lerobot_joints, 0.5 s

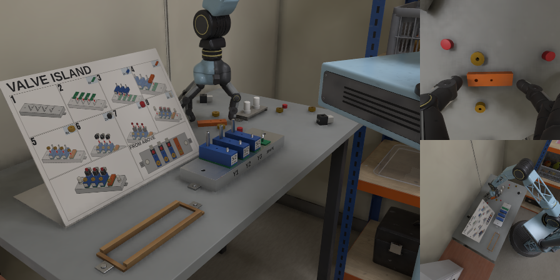R joints -17 50 1 101 -2 28 -51, 701 211 34, 1 0 -100, 33 94 1, 102, tips 0 -64 176, 30 124 157, 0 62 178, -30 124 157. Torso joints 548. Base. Camera -406 702 460, 84 -37 -39, -40 -91 -1
{"j1.pos": -17.1, "j2.pos": 50.4, "j3.pos": 1.5, "j4.pos": 100.8, "j5.pos": -2.5, "j6.pos": 28.2, "j7.pos": -50.6, "grip.pos": 67, "thumb_x.pos": 0.0, "thumb_y.pos": -64.1, "thumb_z.pos": 175.9, "index_x.pos": 30.3, "index_y.pos": 124.2, "index_z.pos": 157.2, "middle_x.pos": 0.0, "middle_y.pos": 61.7, "middle_z.pos": 178.1, "ring_x.pos": -30.3, "ring_y.pos": 124.5, "ring_z.pos": 157.2, "t1.pos": 548.4, "forward.pos": 0.0, "left.pos": 0.0, "turn_left.pos": 0.0}

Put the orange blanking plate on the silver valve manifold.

{"j1.pos": -17.1, "j2.pos": 51.6, "j3.pos": 1.5, "j4.pos": 100.5, "j5.pos": -2.6, "j6.pos": 27.3, "j7.pos": -50.6, "grip.pos": 57, "thumb_x.pos": 0.0, "thumb_y.pos": -57.5, "thumb_z.pos": 175.8, "index_x.pos": 30.3, "index_y.pos": 124.5, "index_z.pos": 157.0, "middle_x.pos": 0.0, "middle_y.pos": 52.7, "middle_z.pos": 177.9, "ring_x.pos": -30.3, "ring_y.pos": 124.5, "ring_z.pos": 157.5, "t1.pos": 548.4, "forward.pos": 0.2, "left.pos": 0.0, "turn_left.pos": 0.0}
